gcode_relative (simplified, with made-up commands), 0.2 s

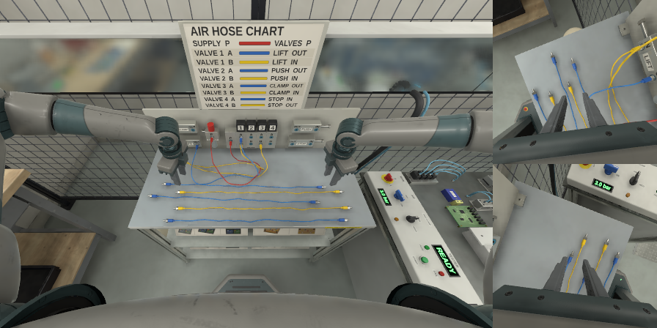R 540 -346 101, 2 -14 -99, -98 -22 1, 38. L 537 268 112, 4 14 -99, 98 -22 0, 40. Base. Head 0 53. Camera 130 -1 739, 60 0 -80, 0 -100 0

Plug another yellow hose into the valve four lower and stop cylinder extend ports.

T1 G91 G1 X-6.5 Y-24.1 Z-19.0 A0.1 B0.0 C-5.7 S38.4
T2 G91 G1 X-5.0 Y0.8 Z-24.2 A0.0 B-0.2 C5.7 S41.0
